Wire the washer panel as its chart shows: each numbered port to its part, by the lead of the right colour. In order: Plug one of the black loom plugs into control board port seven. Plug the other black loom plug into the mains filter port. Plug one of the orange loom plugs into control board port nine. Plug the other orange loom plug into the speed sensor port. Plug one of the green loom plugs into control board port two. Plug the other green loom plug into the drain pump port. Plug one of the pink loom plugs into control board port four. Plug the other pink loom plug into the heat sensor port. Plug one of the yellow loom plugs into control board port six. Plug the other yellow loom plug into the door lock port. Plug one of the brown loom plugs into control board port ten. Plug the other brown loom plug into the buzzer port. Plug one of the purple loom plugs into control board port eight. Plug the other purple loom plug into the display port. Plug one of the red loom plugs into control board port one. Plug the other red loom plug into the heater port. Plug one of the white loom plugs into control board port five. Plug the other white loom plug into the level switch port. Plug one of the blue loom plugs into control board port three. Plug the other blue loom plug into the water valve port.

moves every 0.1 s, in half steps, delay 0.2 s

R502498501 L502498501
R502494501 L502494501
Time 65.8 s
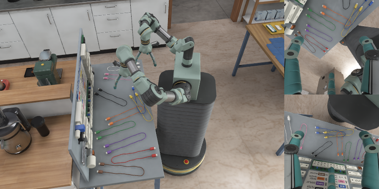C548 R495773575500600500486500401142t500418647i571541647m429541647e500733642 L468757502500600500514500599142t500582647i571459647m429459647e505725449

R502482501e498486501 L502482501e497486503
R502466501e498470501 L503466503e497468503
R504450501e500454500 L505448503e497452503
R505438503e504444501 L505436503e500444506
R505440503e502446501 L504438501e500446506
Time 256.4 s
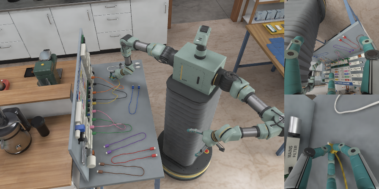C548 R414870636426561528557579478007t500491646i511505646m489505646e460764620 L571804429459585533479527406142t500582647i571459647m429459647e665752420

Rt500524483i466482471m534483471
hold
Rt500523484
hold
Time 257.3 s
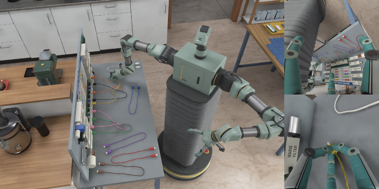C548 R414870636426561528557579478005t500493644i511504646m490505646e460764620 L571804429459585533479527406142t500582647i571459647m429459647e665752420

R502472501
R502484501t500522485i466484471m534484471
hold
hold
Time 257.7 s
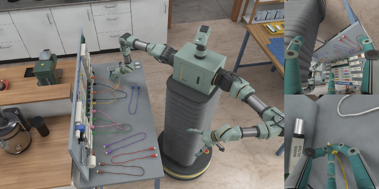C548 R415866636426562528557579478005t500493644i511505646m490505646e459760618 L571804429459585533479527406142t500582647i571459647m429459647e665752420

hold
R506466498504500501500
R508436493509498503500
R511418486521494502500
R508424479534490500500
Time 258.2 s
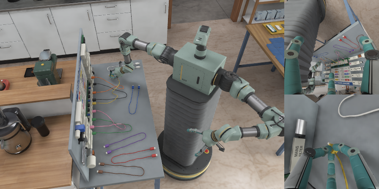C548 R415861636426560530557580480005t500493644i511505646m490505646e457755617 L571804429459585533479527406142t500582647i571459647m429459647e665752420

R505436475541488498500
R503446474543486497500
R501454475545488497500
R498458473545488497500
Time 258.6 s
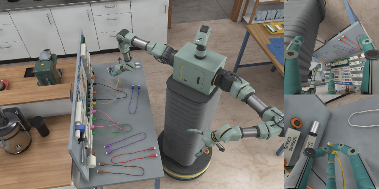C548 R416849632424553537558581502005t500493644i511505646m490505646e455748613 L571804429459585533479527406142t500582647i571459647m429459647e665752420

R495458470545488497500t500521486i465484471m535485471
R495458468543486497500
R493458464543486497500
R491460463545488497500
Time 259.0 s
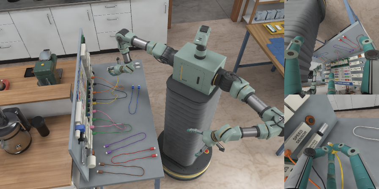C548 R415842626422544545559575529005t500493644i511505646m490505646e455747612 L571804429459585533479527406142t500582647i571459647m429459647e665752420

R488460460544488495500
R485458458544488495500
R483456459542486494500
R481456458542484494500i464485470
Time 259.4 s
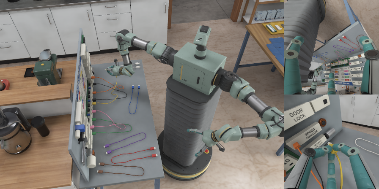C548 R412834619419533549558562553004t500493644i511505646m490505646e455748613 L571804429459585533479527406142t500582647i571459647m429459647e665752420

R477456457542484494500
R475456458542484494500
R473458460543484496500
R470462463543482496500
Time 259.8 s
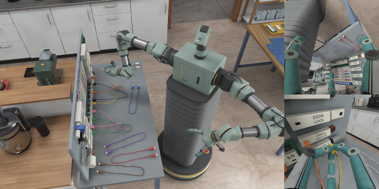C548 R408827611416524549554543572004t500493644i511505646m490505646e455749613 L571804429459585533479527406142t500582647i571459647m429459647e665752420

R469468467543482497500t500520487m536485470
R468470470543482497500
R467476474542482500500t500523484i467482471m533482471
R463482476540484502500
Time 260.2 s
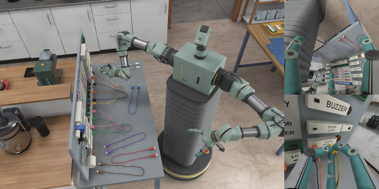C548 R402820605411513545546520586004t500493644i511505646m490505646e455751613 L571804429459585533479527406142t500582647i571459647m429459647e665752420

R459492481532486503500
R456496484524490503500
R468498491513494502500
R484498496506496500500
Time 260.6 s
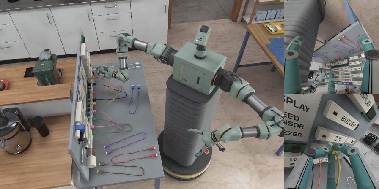C548 R394818601408503539539501592003t500495643i511504646m489504646e456757615 L571804429459585533479527406142t500582647i571459647m429459647e665752420

hold
hold
hold
hold
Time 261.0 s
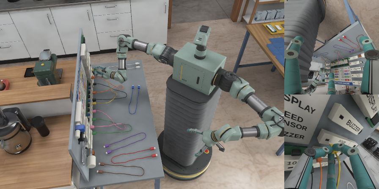C548 R392818600407502537537498593003t500495643i511504646m489504646e456758615 L571804429459585533479527406142t500582647i571459647m429459647e665752420

hold
R499496498500498500500
R494496495499496498500
R493496496
R491496498
R491498498
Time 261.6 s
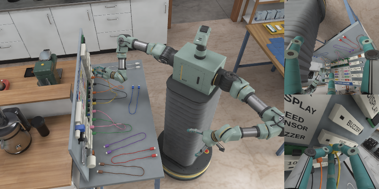C548 R391818599407503536536498593003t500495643i511504646m489504646e456757615 L571804429459585533479527406142t500582647i571459647m429459647e665752420

R489498499
R487496498
R485496500
R487496498
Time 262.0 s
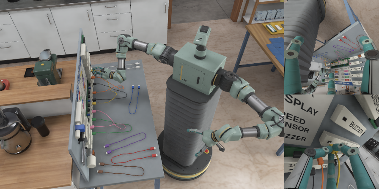C548 R389819599407503535535498594003t500495643i511504646m489504646e456758615 L571804429459585533479527406142t500582647i571459647m429459647e665752420

R489496499
R491496498
hold
hold
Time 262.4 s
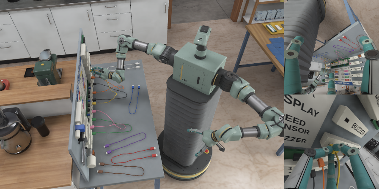C548 R387818598407503536536498593003t500495643i511505646m489505646e457759615 L571804429459585533479527406142t500582647i571459647m429459647e665752420

hold
R490496501
R484496501
R479496500
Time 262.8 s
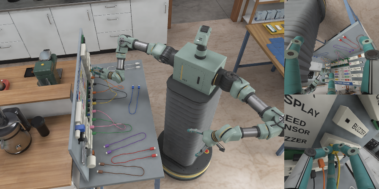C548 R387818598407503536536498593003t500495643i511505646m489505646e457760615 L571804429459585533479527406142t500582647i571459647m429459647e665752420

R477496501
hold
R488496502
R496496501t500519487i467482472
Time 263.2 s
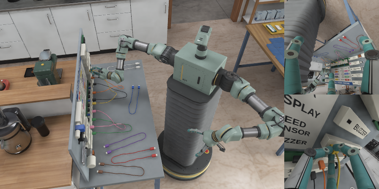C548 R385818598407503536536498593003t500496643i511505646m490505646e457761616 L572804429459585533479527406142t500582647i571459647m429459647e665752420

R505496503
R505496503
R505496503
hold
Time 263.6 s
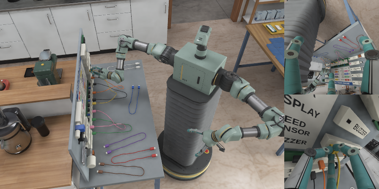C548 R385818598407503536536498593003t500495643i511505646m489505646e457760615 L571804429459585533479527406142t500582647i571459647m429459647e665752420

hold
hold
hold
hold
hold
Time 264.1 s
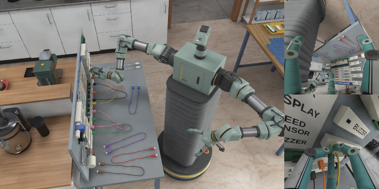C548 R386818598407503535535498594003t500495643i511505646m489504646e457759615 L571804429459585533479527406142t500582647i571459647m429459647e665752420

R505494503
hold
hold
R504496501
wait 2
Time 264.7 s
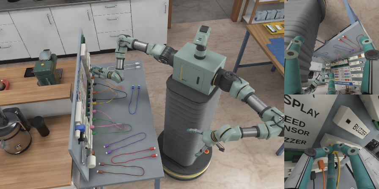C548 R386818599406503535535498594003t500495643i511504646m489504646e456759615 L571804429459585533479527406142t500582647i571459647m429459647e665752420

Rt500490500i499500497m501500497
Rt500491498i507504499m493504499
Rt500491498i507505499m493505499
Rt500493499i507506499m494506499
Rt500498502i506505501m493505501
Rt500499504i502502502m497503502
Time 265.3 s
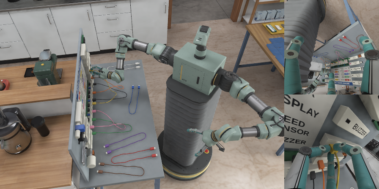C548 R386818599407503535535498594017t500486642i516508645m484507645e456759615 L571804429459585533479527406142t500582647i571459647m429459647e665751420

Rt500500504m500501502
hold
Rt500499501i499500500
Ri499500500
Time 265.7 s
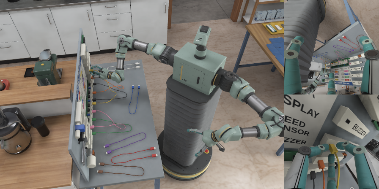C548 R386818598407503535535498594025t500484646i519511647m481511647e456759615 L571804429459585533479527406142t500582647i571459647m429459647e665752420

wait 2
R515496495
R529496487
R551494470501500502500
R565492451504500505500
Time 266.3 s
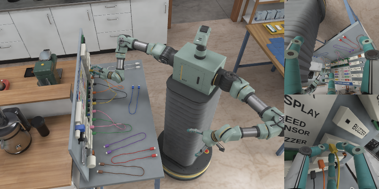C548 R388818598407503535535498594024t500483646i519511646m481510647e457759615 L571804429459585533479527406142t500582647i571459647m429459647e665752420

R569500425509500516500
R565510405513500523500
R554522396504504526500
R544524395488506522500
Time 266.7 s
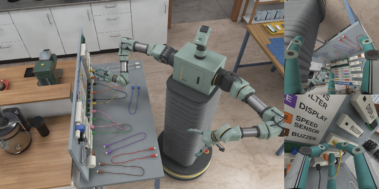C548 R399819586407495535536497593024t500483646i518511646m481510647e461775618 L571804429459585533479527406142t500582647i571459647m429459647e665751420

R533522402471506513500
R530516412462506505500
R530512418456504501500e517578438
R532512419454504499500e520574435
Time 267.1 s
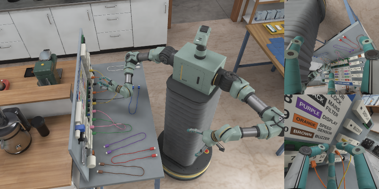C548 R406823568409492541539512591024t500483646i518511646m481510647e468801609 L571804429459585533479527406142t500582647i571459647m429459647e665752420

R532510419453502497500e528576433
R534508419453502495500
R533506423454502493500
R534504425453502491500
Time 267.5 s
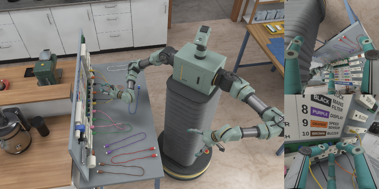C548 R411825553410506543542537583024t500483646i518511646m481510647e473815597 L571804429459585533479527406142t500582647i571459647m429459647e665751420

R534502427455502490500e538558424
R535504429455502490500e541556423
R534502433455502490500
R533502436455502489500
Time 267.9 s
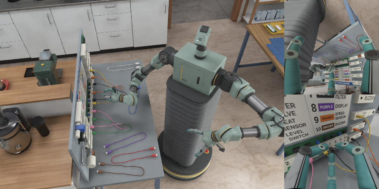C548 R417827539412523541546556569024t500483646i518511646m481510647e480826584 L571804429459585533479527406142t500582647i571459647m429459647e665751420

R532500438455504489500
R532500440455504489500
R531500443455504489500
R529500445455506489500
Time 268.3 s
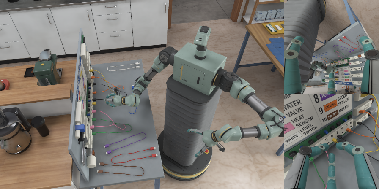C548 R423828527415540534552569550024t500483646i518511646m481510647e487833570 L571804429459585533479527406142t500582647i571459647m429459647e665752420

R529500450455506489500
R527498452455508489500
R528500454457508488500
R527500452457510488500
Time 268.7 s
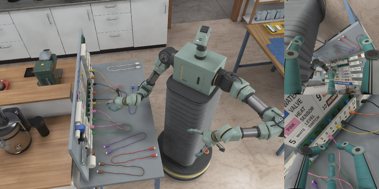C548 R429829517419554524559576527024t500483646i518511646m481510647e494837559 L571804429459585534479527406142t500582647i571459647m429459647e665752420

R531502445457510488500
R537506435459510487500
R540510432466506485500
R535514437477504486500
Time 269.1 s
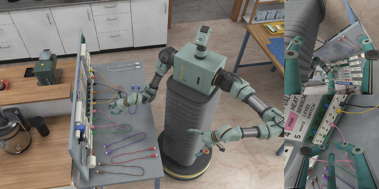C548 R434830506425565512566575502024t500483646i518511646m481510647e501838547 L571804429459585533479527406142t500582647i571459647m429459647e665752420

R523508458487502491500
hold
R502500499
hold
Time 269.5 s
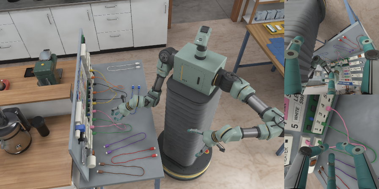C548 R439832497429570507570571493024t500483646i518511646m481510647e506838539 L571805429459585534479527406142t500582647i571459647m429459647e665752420

hold
hold
hold
R499498502
R495500504
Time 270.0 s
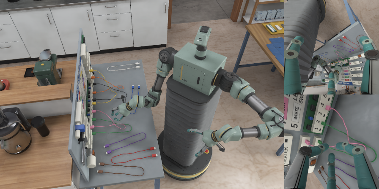C548 R439832497429570506570571493024t500483646i518511646m481510647e506838539 L571804429459585534479527406142t500582647i571459647m429459647e665752420

hold
hold
hold
hold
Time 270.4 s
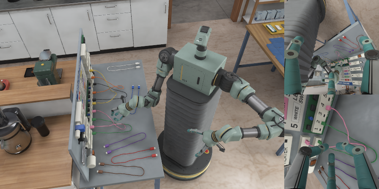C548 R439832497429571506570571493024t500483646i518511646m481510647e506838539 L571804429459585534479527406142t500582647i571459647m429459647e665752420

B502502500
B507507500
R501498502 B516516500
B526525500
B534533500
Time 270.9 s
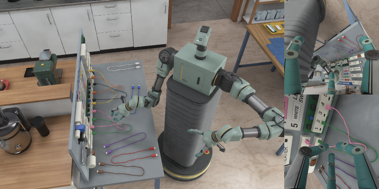C548 R439832495429571506570571493024t500483646i518511646m481510647e506838535 L572804426459585533479526406142t500582647i571459647m429459647e665752416

B540539500
B545544500
B548547500
B549548500
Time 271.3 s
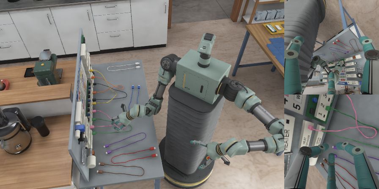C548 R442833471429571506570571493024t500483646i518511646m481510647e509838513 L574805403459585534479527406142t500582647i571459647m429459647e668752394

B547546500
B543543500
B538538501
B532531501
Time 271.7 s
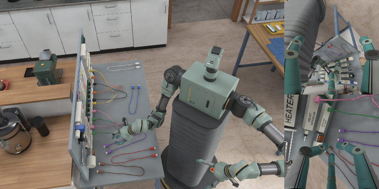C548 R446832444429570507570571493024t500483646i518511646m481510647e513838487 L578805376459585534479527406142t500582647i571459647m429459647e672752368

B524523500
B515514500
hold
hold
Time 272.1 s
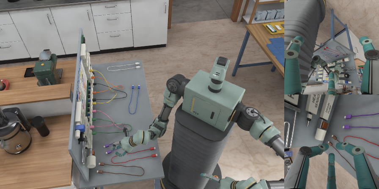C548 R448832430429570507570571493024t500483646i518511646m481510647e515838473 L581805361459585534479527406142t500582647i571459647m429459647e674751353

hold
hold
hold
hold
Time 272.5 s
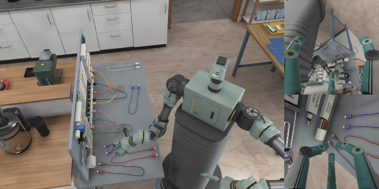C548 R448832431429571506570571493024t500483646i518511646m481510647e515838472 L580804363459585533479526406142t500582647i571459647m429459647e674751353

hold
hold
hold
hold
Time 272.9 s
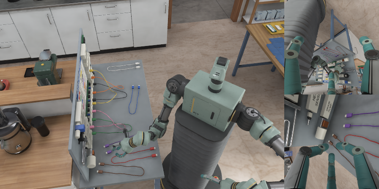C548 R448832429429570506570571493024t500483646i518511646m481510647e515838472 L581805361459585534479527406142t500582647i571459647m429459647e674752353

hold
hold
R480518498
R458542494
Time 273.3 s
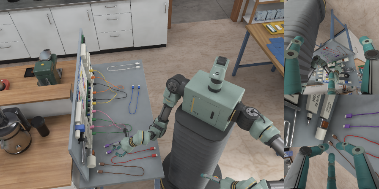C548 R448832430429570506570571493024t500483646i518511646m481510647e515838472 L580804362459585533479527406142t500582647i571459647m429459647e674752353

R436568494
R425584493
R423596494
R429602494
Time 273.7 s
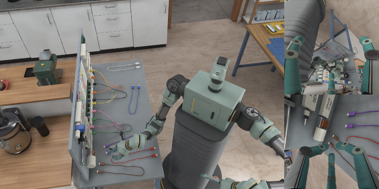C548 R438843428429570507570571493024t500483646i518511646m481510647e506837479 L580804361459585533479527406142t500582647i571459647m429459647e674752353

R444594496
R462578499499498498500
R479546500
R492518502
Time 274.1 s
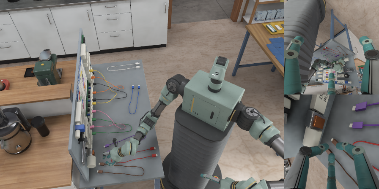C548 R428860427430571507570571494024t500483646i518511646m481510647e498834486 L580804361459585533479527406142t500582647i571459647m429459647e674752353

hold
hold
hold
R485504500t500493500i502501500m498502500
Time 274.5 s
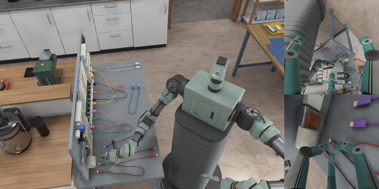C548 R427863427430571507571570494024t500483646i518511646m481510647e497833487 L580804362459585533479527406142t500582647i571459647m429459647e674752353

R471512500i503502500
R463520501498502501500
R469526501
R481530499m499500500
R494528500
